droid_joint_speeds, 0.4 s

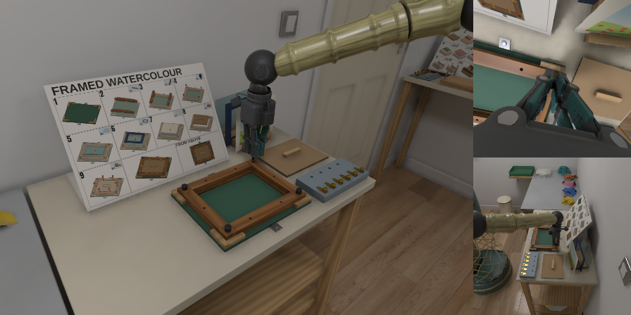R joints 107 39 56 90 104 67 -133, 827 -239 872, 0 0 -100, -5 -100 0, 9. Torso joints 627. Camera 289 323 1316, 63 -58 -52, -65 -76 5

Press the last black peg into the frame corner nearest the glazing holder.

[0.00, 0.00, 0.00, 0.00, 0.00, 0.00, 0.00, 1.00, 0.000]
